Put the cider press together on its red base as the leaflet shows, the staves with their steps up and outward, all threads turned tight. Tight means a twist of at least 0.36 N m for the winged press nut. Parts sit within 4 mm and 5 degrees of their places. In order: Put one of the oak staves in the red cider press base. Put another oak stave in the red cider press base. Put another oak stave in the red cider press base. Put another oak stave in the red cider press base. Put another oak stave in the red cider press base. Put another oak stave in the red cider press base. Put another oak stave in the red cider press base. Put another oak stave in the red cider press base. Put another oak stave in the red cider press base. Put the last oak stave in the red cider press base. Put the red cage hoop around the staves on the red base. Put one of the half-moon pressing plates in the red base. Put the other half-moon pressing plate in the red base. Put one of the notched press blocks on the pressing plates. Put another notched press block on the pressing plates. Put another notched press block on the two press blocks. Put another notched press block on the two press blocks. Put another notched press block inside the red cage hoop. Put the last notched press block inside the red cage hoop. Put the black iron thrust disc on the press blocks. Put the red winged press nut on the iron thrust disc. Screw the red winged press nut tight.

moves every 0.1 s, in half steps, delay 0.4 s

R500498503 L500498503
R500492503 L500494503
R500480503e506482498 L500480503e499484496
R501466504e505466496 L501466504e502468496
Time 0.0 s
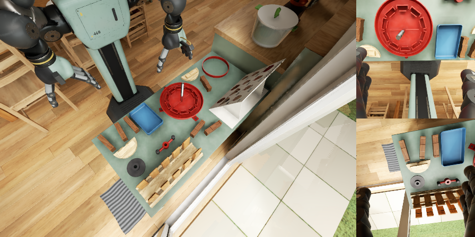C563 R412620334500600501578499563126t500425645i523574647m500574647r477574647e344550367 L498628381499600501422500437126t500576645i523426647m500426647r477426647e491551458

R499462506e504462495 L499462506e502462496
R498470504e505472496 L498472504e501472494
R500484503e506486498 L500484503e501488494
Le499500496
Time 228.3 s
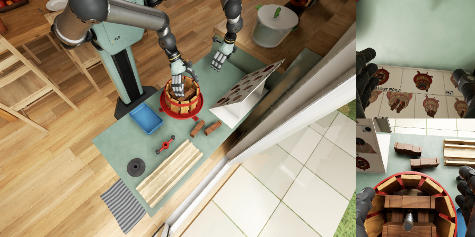C563 R516669376540581457435492425119t500431645i523568647m500568646r477568646e436570376 L569681435500600500570500572109t500564645i523438646m500438647r477438646e544587502

R526580440526510519500e564590521
R520592454519508514500e563612524
R510602472510506508500e547614517
R502598489504502502500e529602508
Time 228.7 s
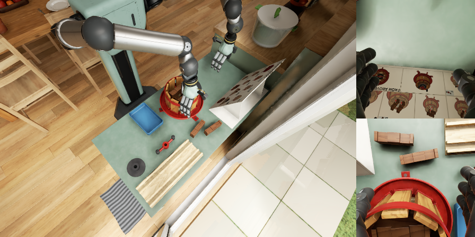C563 R525683358517597482427500431121t500430645i523569647m500568646r477569646e440585366 L570681435500600500570500572109t500564645i523438646m500438647r477438646e544587502

R496578498
R496554501
R496526501
hold
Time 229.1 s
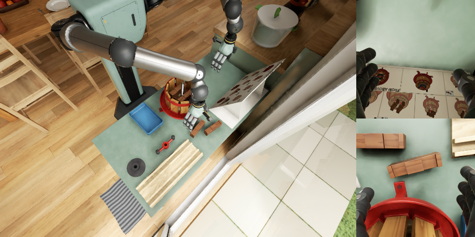C563 R530704349507600494424501435121t500430645i523569647m500568646r477569646e452607370 L570681435500600500570500572109t500564645i523438646m500438647r477438646e544587503

hold
hold
hold
hold
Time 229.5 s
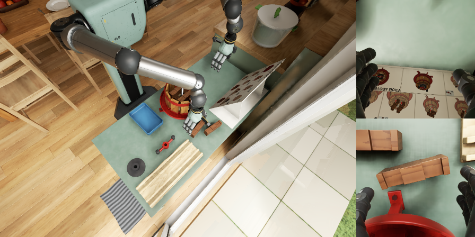C563 R529714349507600494424501435121t500430645i523569647m500568646r477569646e454617370 L569681435500600500570500572109t500564645i523438646m500438647r477438646e544587502

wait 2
R498512504
R499524503498500501500
R499530503
R498526501500500500500
R497516502
R496502501
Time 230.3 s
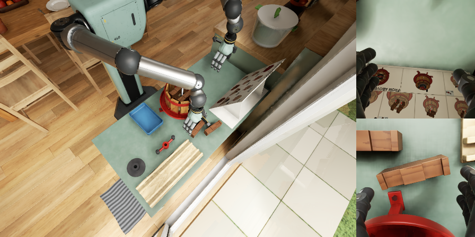C563 R530715349507600493424501435121t500430645i523569647m500568646r477569646e454618370 L569681435500600500570500572109t500564645i523438646m500438647r477438646e544587502

hold
hold
Rt500503500i500499500m500498500r500497500
R496496501t500506500i500495500m500494500r500494500
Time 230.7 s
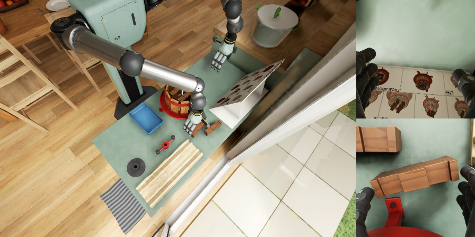C563 R530721350506600493424500435121t500430645i523569647m500568646r477569646e456622373 L570681435500600500570500572109t500564645i523438646m500438647r477438646e544587502

R494496499t500509500i500492500m500491500r500491500
R493498500t500510500i500490500m500490500r500490500
R493500500t500501500i500501500m500490500r500490500
Rt500495500m500495500r500494500
Rm500495500r500495500
